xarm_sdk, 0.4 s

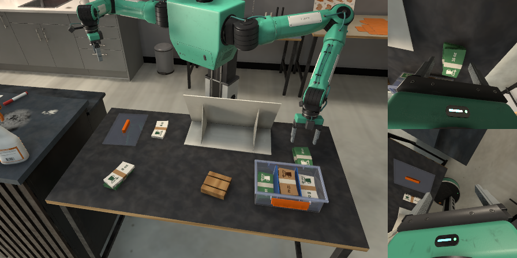R 423 -420 323, 0 -1 -100, -39 -92 1, 110. L 114 620 79, 19 10 -98, -51 86 -1, 86. Base. Camera 1097 825 893, -58 -51 -64, -64 77 -2
right.set_servo_cartesian([423.1, -419.8, 322.6, 179.4, -0.2, -23.0])
right.set_gripper_position(850)
left.set_servo_cartesian([113.9, 619.8, 79.0, -179.3, 12.7, -149.1])
left.set_gripper_position(661)
base.move(0.0, 0.0, 0.0)

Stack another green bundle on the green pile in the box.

right.set_servo_cartesian([423.3, -419.2, 323.2, 179.4, -0.2, -23.0])
left.set_servo_cartesian([110.9, 619.4, 72.7, -179.3, 12.7, -147.0])
base.move(0.0, -0.1, 0.0)
